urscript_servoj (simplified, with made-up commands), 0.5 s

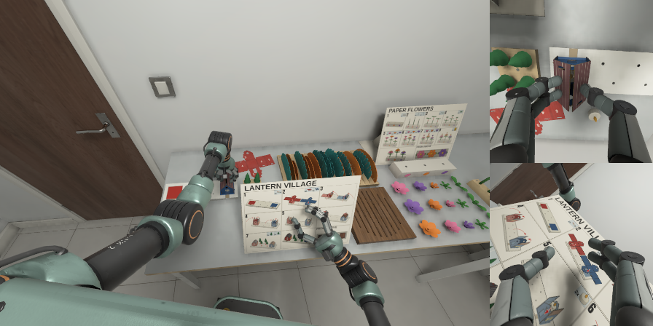R joints -18 13 85 136 -63 -92, 425 -152 186, 62 74 25, 31 -52 79, 50, tips 0 -34 146, 12 33 147, -12 33 146. L joints 38 -8 52 -6 -90 -72, 607 156 94, 0 -1 -100, -21 98 -1, 26, tips 0 21 144, 12 -22 145, -12 -21 146. Torso joints 838. Base. Camera 129 9 795, 64 8 -77, 13 -99 0
right: servoj([-0.3194, 0.2324, 1.4764, 2.3650, -1.1017, -1.5975])
right: rq_move(153)
right: set_thumb([0.000, -0.034, 0.146])
right: set_index([0.012, 0.033, 0.147])
right: set_middle([-0.012, 0.033, 0.146])
left: servoj([0.6679, -0.1479, 0.9060, -0.1105, -1.5734, -1.2647])
left: rq_move(203)
left: set_thumb([0.000, 0.021, 0.144])
left: set_index([0.012, -0.022, 0.145])
left: set_middle([-0.012, -0.021, 0.146])
set_torso([0.838])
set_base([0.000, 0.000, 0.0000])

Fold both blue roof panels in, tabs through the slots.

right: servoj([-0.3153, 0.2311, 1.4734, 2.3621, -1.1007, -1.5947])
right: rq_move(152)
right: set_index([0.012, 0.032, 0.147])
right: set_middle([-0.012, 0.032, 0.146])
left: servoj([0.6800, -0.1443, 0.8553, -0.1065, -1.5372, -1.2614])
left: rq_move(213)
left: set_thumb([0.000, 0.019, 0.144])
left: set_index([0.012, -0.020, 0.145])
left: set_middle([-0.012, -0.020, 0.145])
set_base([0.000, 0.000, 0.0001])
